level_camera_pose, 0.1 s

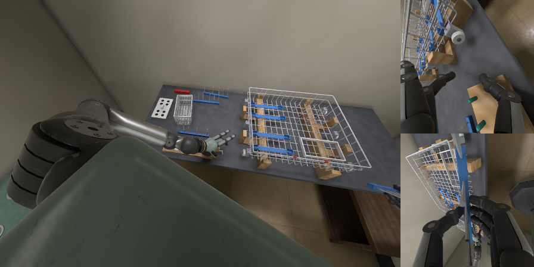R 609 443 61, -14 76 64, -24 60 -76, 9, tips 0 -15 145, 23 12 146, 0 12 147, -23 12 147. L 121 661 316, 74 63 23, -45 73 -52, 45, tips 0 32 145, 23 -99 132, 0 -31 147, -23 -99 132. Base. Camera 733, 0 85 53, 100 0 0
R652611265486576564476560424009t500500500i500500500m500500500r500500500 L530665329574563523455573448045t500500500i500500500m500500500r500500500 B500500500

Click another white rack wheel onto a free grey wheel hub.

R653611265486576564476560424000t500512495i500492497m500494498r500493497 L517664330570566527437575481050t500502500i500497497m500498500r500497497
